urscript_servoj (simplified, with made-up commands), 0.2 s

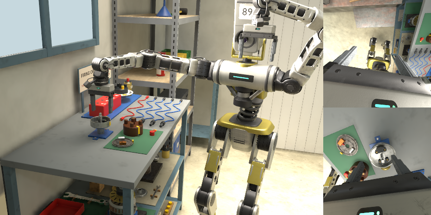R joints 108 56 -113 50 -77 90 -19, 508 -517 984, 0 1 -100, 18 -98 -1, 78. L joints 157 26 -112 87 148 -105 57, 323 110 1272, 0 0 -100, 0 -100 0, 110. Torso joints 384. Base. Camera 1586 423 1455, -82 -48 -31, -51 86 3
right: servoj([1.8815, 0.9786, -1.9671, 0.8701, -1.3430, 1.5761, -0.3234])
right: rq_move(74)
left: servoj([2.7317, 0.4485, -1.9514, 1.5158, 2.5747, -1.8394, 1.0001])
left: rq_move(0)
set_torso([0.384])
set_base([0.000, 0.000, 0.0000])

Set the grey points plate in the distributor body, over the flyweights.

right: servoj([1.8993, 0.9694, -1.9659, 0.9973, -1.3410, 1.5723, 0.0539])
right: rq_move(65)
left: servoj([2.7317, 0.4486, -1.9514, 1.5148, 2.5746, -1.8400, 0.9995])
set_base([0.000, 0.000, -0.0001])
